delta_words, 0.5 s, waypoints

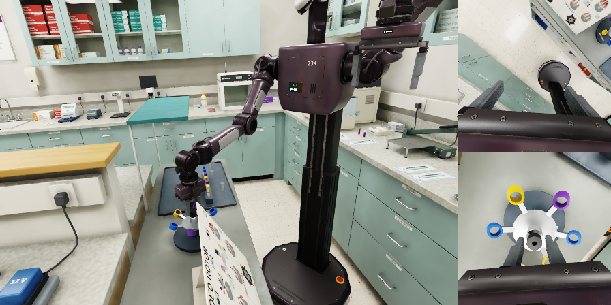R -168 553 823, 0 100 0, 75 0 66, 37. L 354 76 599, 0 100 0, -72 0 70, 110. Base. Camera 684, -2 36 93, 100 5 0

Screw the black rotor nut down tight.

R right 0 ccw 57 L right 0 tipaway 0 B500500500
